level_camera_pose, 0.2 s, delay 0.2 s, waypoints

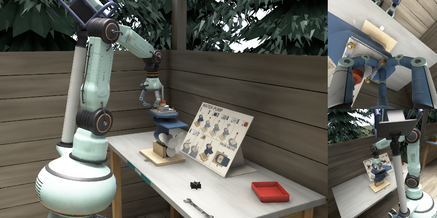R -57 323 1679, 0 100 0, -48 1 88, 22, tips 0 -19 132, 17 10 132, -16 10 133. Base. Camera 1313, 0 20 98, 100 0 0
R486581670500600500452501588022t500500500i500500500m500500500 B500500500

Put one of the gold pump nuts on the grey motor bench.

R486583670500600500451500587023
